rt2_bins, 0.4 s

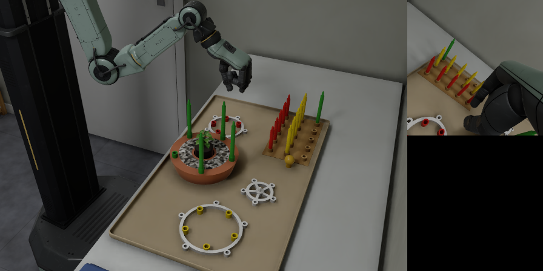R 566 164 196, 5 1 -100, 99 14 5, 8, tips 19 37 149, 21 75 150, 8 53 89, -13 48 79. Base. Camera 1055 -924 907, -39 70 -60, 87 49 0

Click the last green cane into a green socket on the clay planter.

0 169 188 127 127 130 135 237 128 128 128 128 128 128 128 128 128 128 128 128 128 128 128
